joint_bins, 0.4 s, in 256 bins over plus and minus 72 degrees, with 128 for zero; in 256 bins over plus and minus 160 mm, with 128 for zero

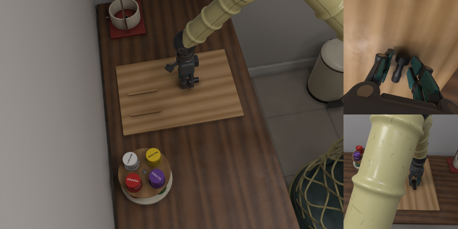R joints 144 23 -29 105 1 -33 -24, 606 -618 39, 0 0 -100, -23 -97 0, 43. Torso joints 599. Base. Camera 974 215 1341, -16 -47 -87, -91 41 -5

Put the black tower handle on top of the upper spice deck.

119 125 129 115 127 102 131 98 128 128 128 128
